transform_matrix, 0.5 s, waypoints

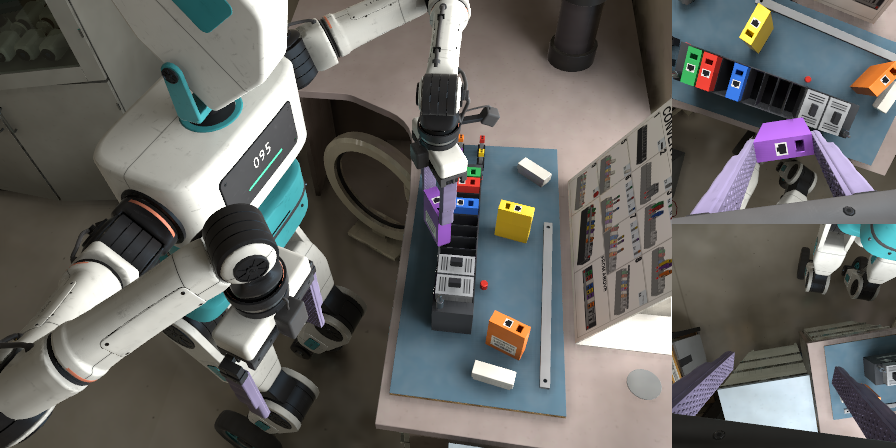R 360 -275 412, 0 0 -100, 0 100 0, 128. L 377 176 242, 0 0 -100, 72 -70 0, 69. Base. Camera 658 -513 1138, -38 50 -78, 87 48 -11
right matrix: -1.000 0.000 0.001 0.360 0.000 1.000 0.001 -0.275 -0.001 0.001 -1.000 0.412; gripper: 0.128
left matrix: 0.695 0.719 0.000 0.377 0.719 -0.695 -0.002 0.176 -0.001 0.001 -1.000 0.242; gripper: 0.069
base: 0.000 0.000 0.000

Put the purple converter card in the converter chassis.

right matrix: -1.000 0.000 0.000 0.360 0.000 1.000 0.000 -0.275 0.000 0.000 -1.000 0.412
left matrix: 0.025 1.000 0.002 0.394 1.000 -0.025 -0.001 0.219 -0.001 0.002 -1.000 0.233; gripper: 0.056
